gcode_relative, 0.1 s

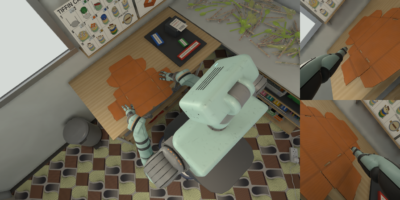R 384 -129 848, 0 0 -100, 100 1 0, 24, tips 48 86 63, 22 119 84, 3 128 87. L 358 190 877, 0 0 -100, -100 1 0, 24, tips 46 -87 62, 22 -119 83, 3 -128 86. Base. Camera 67 208 1764, 32 -17 -93, -66 -75 -9

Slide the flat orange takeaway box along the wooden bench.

T1 G91 G1 X3.9 Y-4.3 Z-6.2 A0.5 B-0.1 C6.8 S24.6
T2 G91 G1 X10.9 Y-5.5 Z-11.2 A-0.1 B-0.5 C-6.9 S23.8
